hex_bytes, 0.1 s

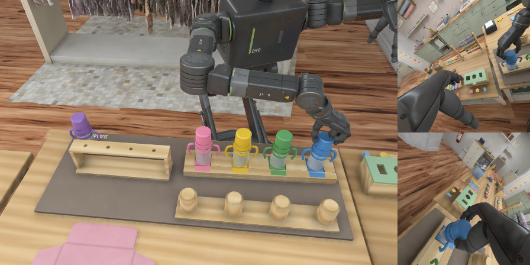R 386 689 651, 0 100 0, 100 0 1, 46, tips 15 15 124, 24 75 125, 6 76 125, -10 43 56, -22 42 51. L 571 504 862, 0 100 0, -30 0 95, 96, tips 15 12 123, 21 -106 124, 4 -106 125, -13 -107 122, -28 -104 102. Base. Camera 855, 0 71 70, 100 1 0

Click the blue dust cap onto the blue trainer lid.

8087FF7758008008007438007D580080082880080082F7FE8017F181B8047F380D800800800800800800000800800800800800800800800800800800800800800800800800800
